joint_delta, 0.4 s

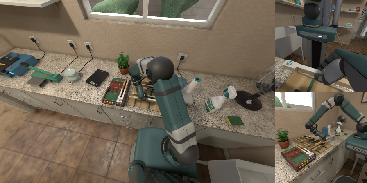R joints -35 43 94 91 -130, 374 175 122, -2 -57 -82, -100 5 -1, 1, tips 15 34 124, 16 57 126, 6 44 66. Torso joints 698. Base. Head 10 56. Camera 10 185 757, 55 10 -83, 17 -98 0

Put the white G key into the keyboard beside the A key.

R500496498509501499t501510497i501490497m500501498 B500500500
